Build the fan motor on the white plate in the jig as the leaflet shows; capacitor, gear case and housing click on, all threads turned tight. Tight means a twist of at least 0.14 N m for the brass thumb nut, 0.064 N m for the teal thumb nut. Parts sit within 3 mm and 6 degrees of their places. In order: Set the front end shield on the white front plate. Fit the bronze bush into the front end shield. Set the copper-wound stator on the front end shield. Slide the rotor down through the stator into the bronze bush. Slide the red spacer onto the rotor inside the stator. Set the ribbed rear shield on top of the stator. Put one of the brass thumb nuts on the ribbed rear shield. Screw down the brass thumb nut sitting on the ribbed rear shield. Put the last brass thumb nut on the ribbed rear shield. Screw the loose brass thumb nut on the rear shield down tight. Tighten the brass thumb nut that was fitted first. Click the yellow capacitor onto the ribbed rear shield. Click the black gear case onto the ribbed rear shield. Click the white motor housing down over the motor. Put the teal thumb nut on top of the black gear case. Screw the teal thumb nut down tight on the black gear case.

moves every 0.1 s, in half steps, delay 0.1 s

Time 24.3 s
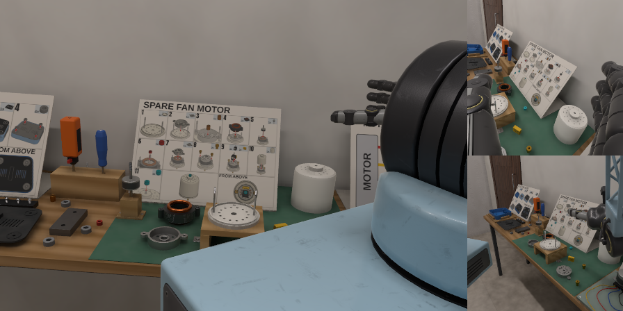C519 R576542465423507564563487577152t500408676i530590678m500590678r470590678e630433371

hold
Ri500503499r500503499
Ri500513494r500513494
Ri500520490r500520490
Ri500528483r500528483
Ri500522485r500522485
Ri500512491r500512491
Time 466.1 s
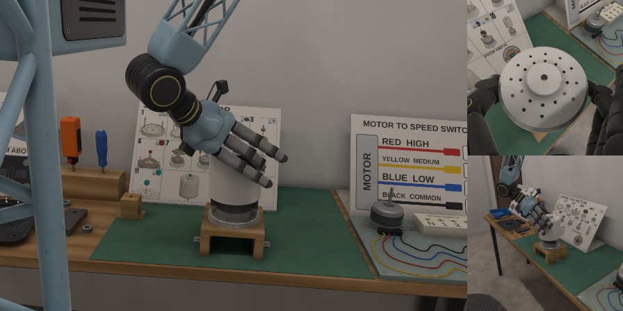C519 R510573460555563555571499429113t500428676i530607671m500564678r470602674e525428426

R498510501e502510503
R500510500e502508503
R499512498e504512502
R499512498e503516500
R500512500e503514500
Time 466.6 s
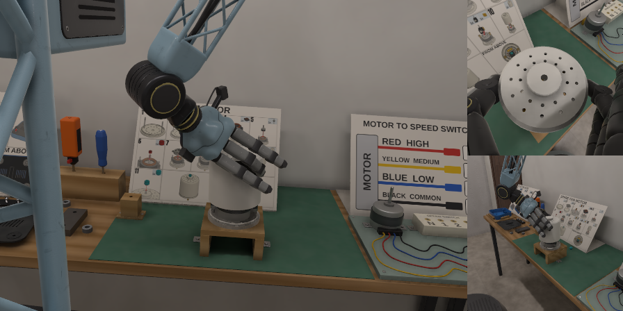C519 R510577460555563555571499429113t500428676i530607671m500564678r470602674e525431427

R498510501
R498510501
R499512498
R499512498
R499512498
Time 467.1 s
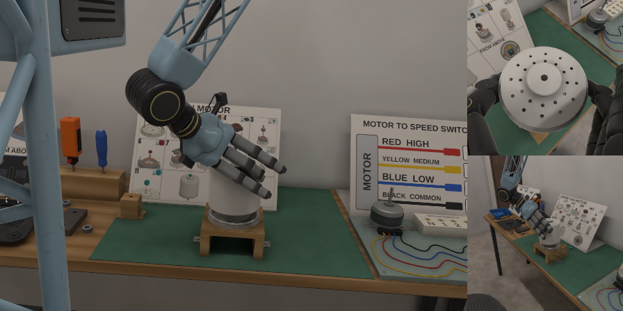C519 R510579460556562555571499429113t500428676i530607671m500564677r470602674e525434428

R499516498
R499522498
R499526498
R499530498e507526502
R500500500
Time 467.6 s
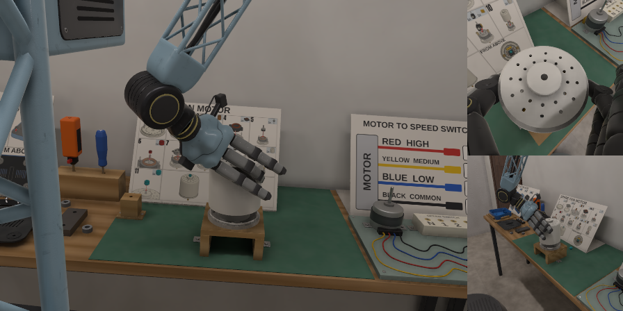C519 R510580460556561556571500429113t500429676i530607671m500565677r470602674e525435428

hold
hold
hold
hold
hold
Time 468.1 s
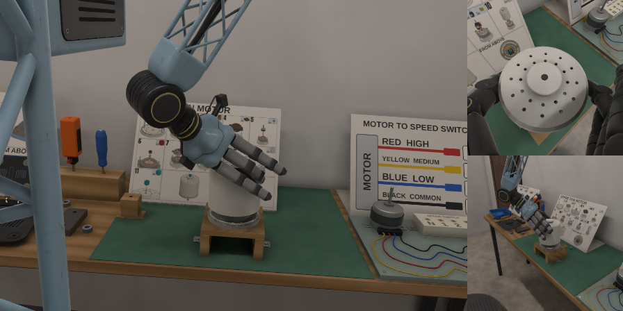C519 R510580460555563555571499429113t500429676i530607671m500565678r470602674e525434428

R496488498
R498480497
R496474498
R497474500
R498476501
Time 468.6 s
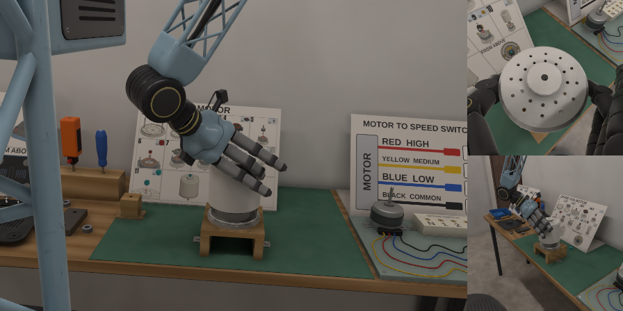C519 R510576460555563555571499429113t500429676i530607671m500565678r470602674e524429427

R498476501e500476490
R499476498e501472489
R499476498e497474490
R499476498e495474491
R498476501e495474491
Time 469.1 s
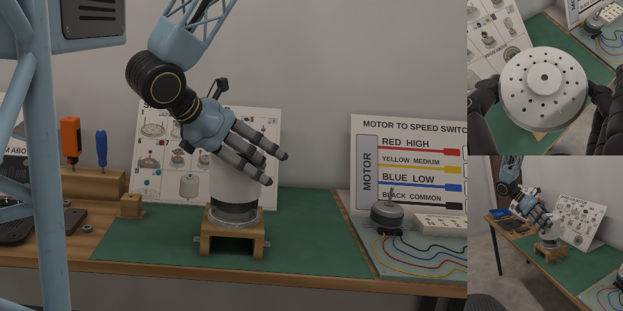C519 R510570460555563555571499429113t500429676i530607671m500565678r470602674e523423425

R500476500e495474491
R500478500e495476491
R499478498e495474491
R498480497e495478491
R497486500e496486495
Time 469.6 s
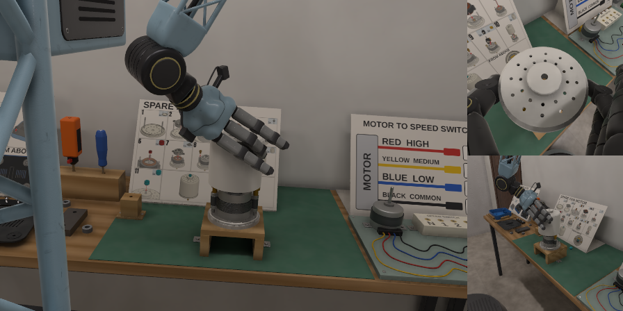C519 R510565459555563555571499429113t500429676i530607671m500565678r470602674e522417423

Re499494498
hold
hold
hold
R500502497498500501500
R500506497495500504500
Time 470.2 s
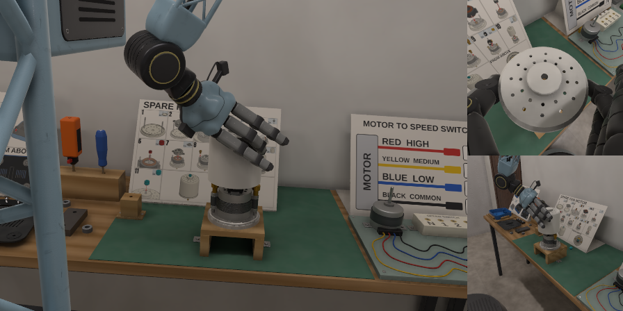C519 R510563460555563555571500429113t500429676i530607671m500565678r470602674e522416422

R502508499
R500508500
R500508500
R500506500
R500504500
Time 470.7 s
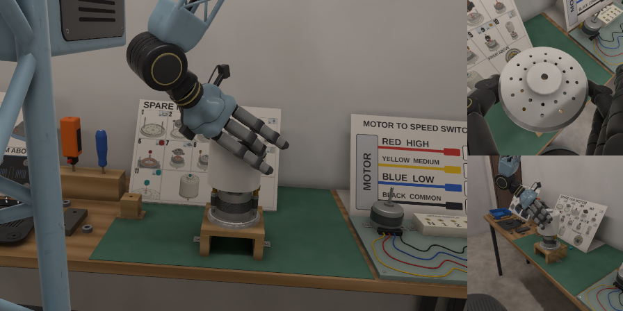C519 R510566459554565553571499429113t500429676i530607671m500565678r470602674e522417422

R500502500
R500504500
R500504500
R500508500
R500512500
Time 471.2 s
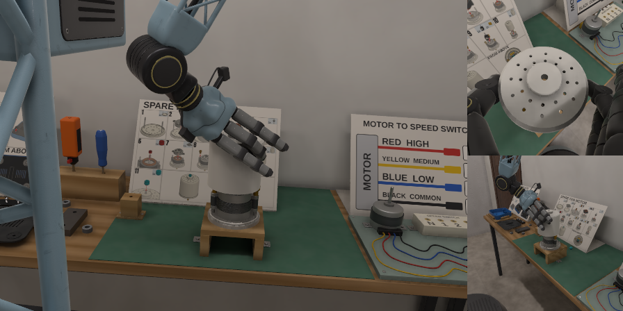C519 R510567459554565554571499429113t500429676i530607671m500565677r470602674e522418423

R500516500
R504518502e510520500
R507520502e512522499
R507524502e512524499
R508526504e512524499
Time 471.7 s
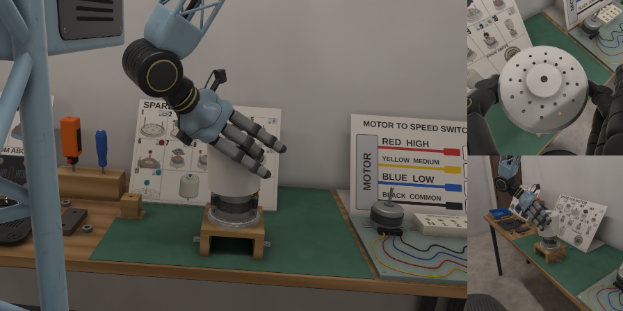C519 R509568459555564553571498429113t500428676i530607671m500564677r470602674e522421425

R509528505e515524496
R512528506
R506520501
R498508497
R496508498
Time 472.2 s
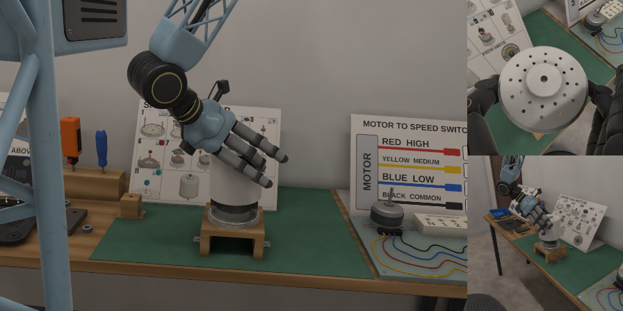C519 R510573459555565553571499429113t500428676i530607671m500564677r470602674e524425426

R498512501
R500512500
R499510498
R499510498
R500512500
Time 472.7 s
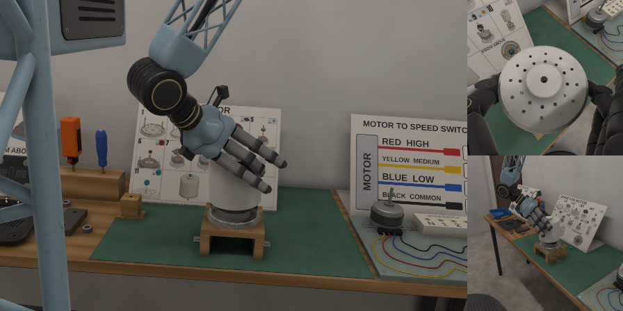C519 R510576459554565553571499429113t500428676i530607671m500564677r470602674e524429427

R498512501e506516501
R497510500e504518499
R499510498
R500512500
R498512501
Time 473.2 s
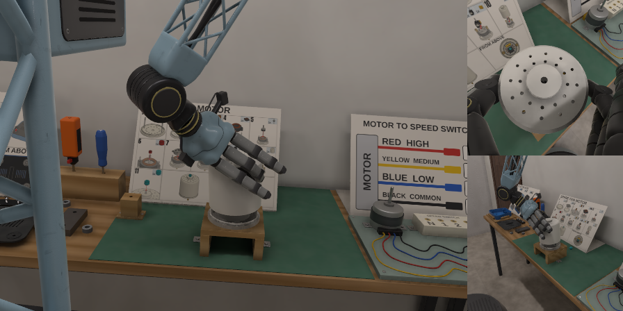C519 R510579459555565554571499429113t500428676i530607671m500564677r470602674e525432427

R499514498
R499520498
R499524498
R499528498
R501500502500500500500
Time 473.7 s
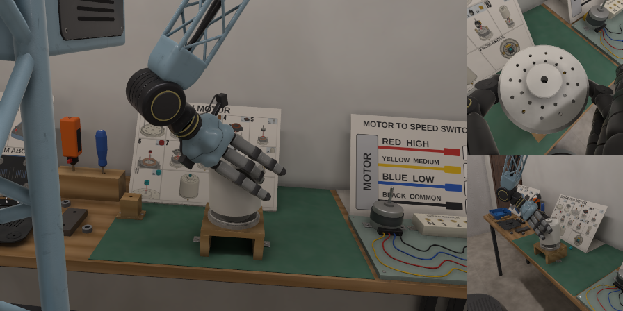C519 R510580459555563554571499429113t500429675i530607671m500565677r470602674e524433428

R500500500498500501500
hold
hold
R497502500498500501500
hold
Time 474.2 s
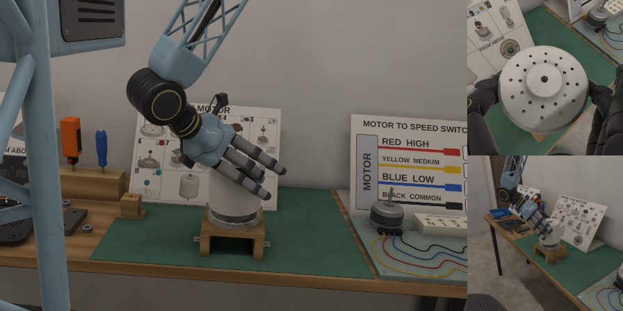C519 R510579459555564554571500429113t500429675i530607671m500565677r470602674e524432428

hold
R499500498498500501500
R499498498
hold
R497498500
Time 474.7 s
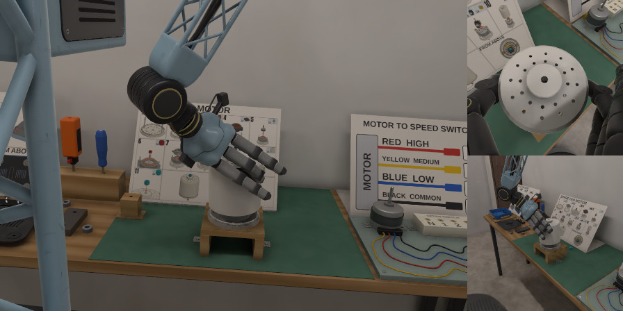C519 R510579459554565554571499429113t500429676i530607671m500565677r470602674e524431428

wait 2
R497488500
R498480497e501482492
R496476498e500478490
R497476500e498476491
R498476501e497474492
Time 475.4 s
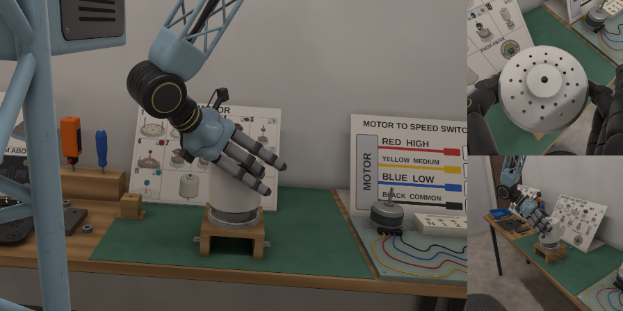C519 R510576459554565554571499429113t500429676i530607671m500565677r470602674e523427426

R497476500e497474492
R499478498e497476492
R500478500e495476491
R500476500e495474491
R499478498e495476491
